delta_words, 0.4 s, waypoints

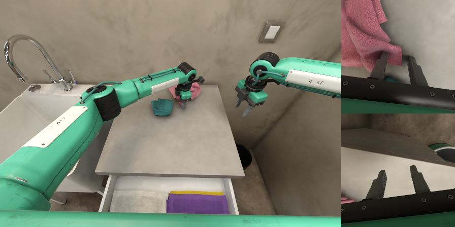R 308 463 431, 0 100 0, 33 0 -94, 46. L 65 572 579, -1 100 8, 18 8 -98, 39. Base. Camera 1461, 0 75 66, 100 0 0

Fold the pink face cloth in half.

R right 0 L down 6 B500500500
